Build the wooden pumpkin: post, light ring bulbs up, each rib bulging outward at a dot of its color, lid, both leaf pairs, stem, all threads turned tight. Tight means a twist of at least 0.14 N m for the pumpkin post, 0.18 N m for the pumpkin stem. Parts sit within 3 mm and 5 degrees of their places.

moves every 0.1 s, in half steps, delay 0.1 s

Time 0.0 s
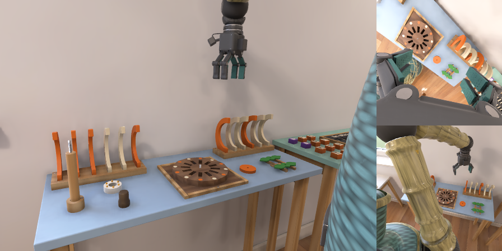C514 R534511453500600500563500578112e541399344

hold
B500500494
B500500480
B500500463
R506500501 B500500449
B500500442
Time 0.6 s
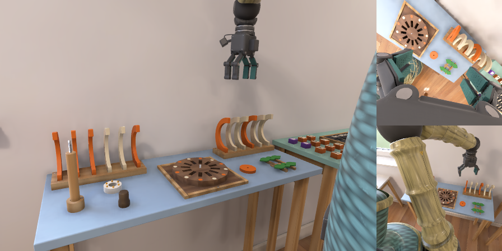C514 R548511455501600500569499573112e545399346

B500500441
B500500449
B500500463
B500500482
R496498500
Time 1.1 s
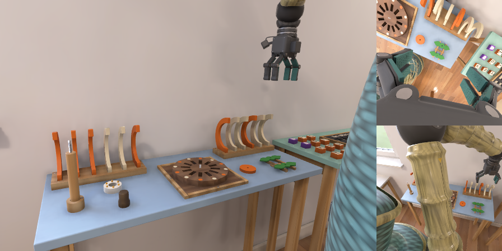C514 R583511457500600500581500559112e561399351

R494498499
hold
hold
R468502482500498500500
R434506465500496500500e490496463
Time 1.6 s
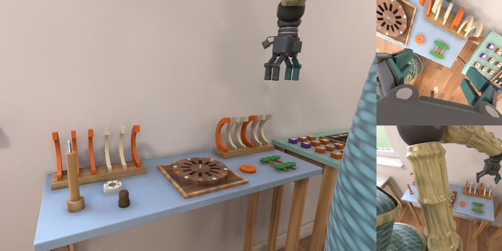C514 R582511457500600500581500559112e561399350

R410506451500494500500e499490452
R402508445500490500500e514484452
R397510445500486500500e521484457
R394510444499484502500e520486463
R394508444497482501500e515488470
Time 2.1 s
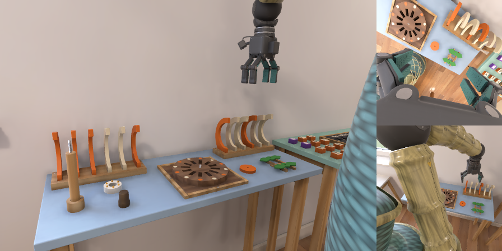C514 R555513443501600501575499566112e561397338

R395510444497482501500e523488482
R395512444499482502500e537486496
R395512444499482502460e540486508
R395510444499482502460e528490512
R393512445499482502460e520494519
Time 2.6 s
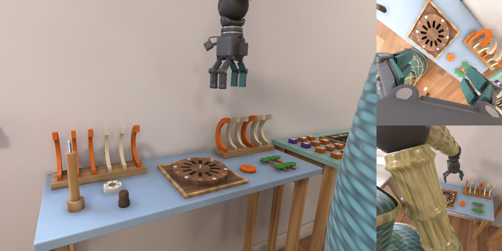C514 R526516427501600500562499578104e567394334

R394514444499482502460e515498530
R394514444497482501473e510502537
R393512445499482502500e497508533
R395514446499482502500e490510539
R395516444499482502500e484514543
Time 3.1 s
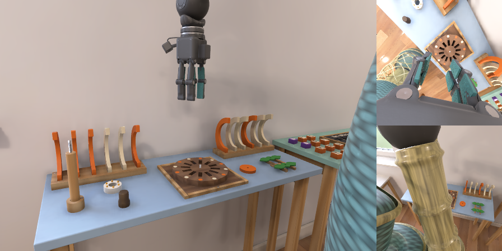C514 R497519412501600501548499588046e567394339

R395518446499482502500e477518544
R393518445499482502500e472524551
R393518445497482501500e464528548
R395522446497482501500e458534547
R394524444499482502500e449536539
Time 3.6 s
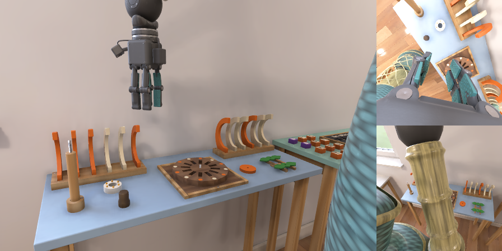C514 R468524396501600500532499595046e559400350

R395526446499484502500e446540540
R395528446499484502500e439546535
R397534447499484502500e437554536
R404540450499488502500e438558539
R425544461499492502500e449552539
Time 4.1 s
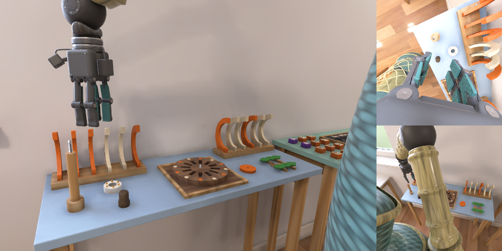C514 R439532381501600500518500598046e542412359

R453542478e460540522
R478526491
R494508498
R500500500
hold
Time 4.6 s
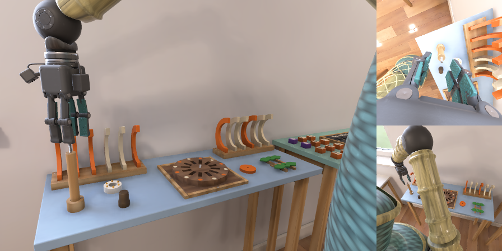C514 R430539376500600500516500599046e533421364

hold
hold
R491506505
R483514510e488522523
R486528507e490528539
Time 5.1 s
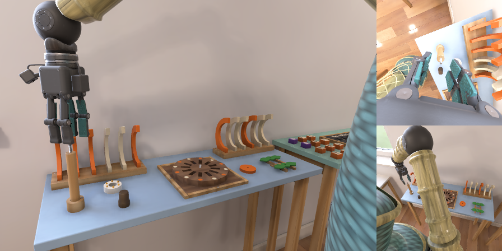C514 R429540377500600500516500599046e532422364

R495540502e490524528
R500544500
R501544498
R500544500
R500542500
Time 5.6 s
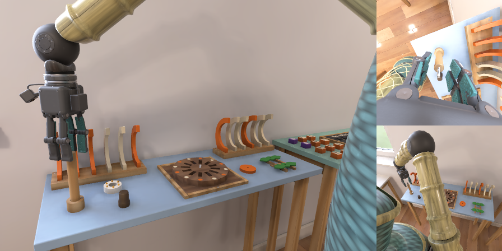C514 R428551377500600500516500599046e529428370

R501532498
R500518500
R499506502
R502502501
R500500500500500500460
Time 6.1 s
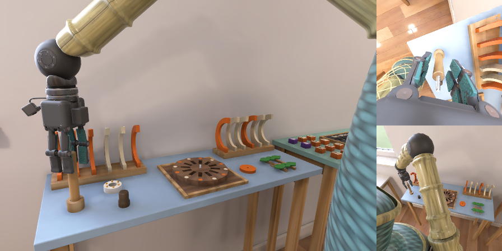C514 R428557377500600500516500599046e526431371

R500500500500500500460
R500500500500500500460
R500500500500500500470
hold
hold
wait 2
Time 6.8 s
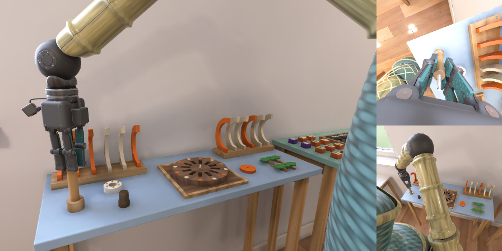C514 R428558377500600500516500599018e526431371

R500464500
R502428501500498500500
R509406504500492500500
R518404508500480500500
R542410524498454499500e574466545
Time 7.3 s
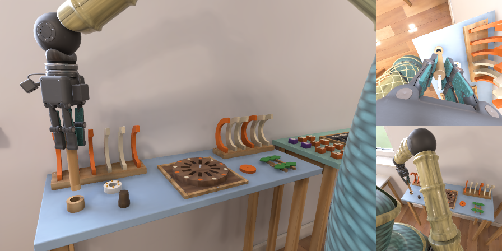C514 R429542378500600500511500599018e531426370

R569424538498428499500e594474575
R586442552498412499500
R594458555498406499500
R596472556499402497500
R599480558499402497500
